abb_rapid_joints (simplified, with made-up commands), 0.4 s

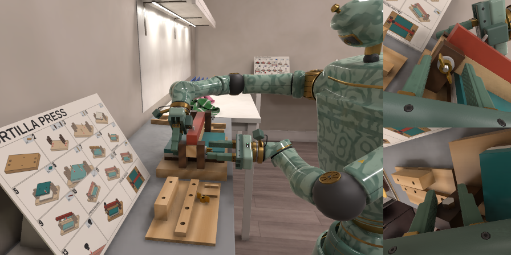R joints 101 37 -88 76 -86 67 -148, 651 -119 87, 20 62 -76, -24 -72 -65, 30. L joints 77 10 -98 109 3 -101 -36, 543 -87 90, 95 -31 0, -30 -89 34, 44. Torso joints 228. Base. Camera 743 675 397, -17 -94 -29, -98 18 -1
T_ROB_R: MoveAbsJ [100.6,37.0,-87.8,76.3,-85.9,67.0,-148.3], v10, fine, tool0;
T_ROB_R: g_MoveTo 29.7;
T_ROB_L: MoveAbsJ [77.3,9.5,-98.1,109.2,2.7,-101.0,-36.3], v10, fine, tool0;
T_ROB_L: g_MoveTo 44.0;
Set_torso [228.0];
Set_base [0.0,0.0,0.0];

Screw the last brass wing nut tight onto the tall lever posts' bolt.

T_ROB_R: MoveAbsJ [101.0,37.4,-87.8,76.4,-85.8,67.7,-148.6], v10, fine, tool0;
T_ROB_L: MoveAbsJ [77.3,9.6,-98.5,109.4,2.5,-101.2,-36.5], v10, fine, tool0;
Set_base [0.2,-0.1,0.0];
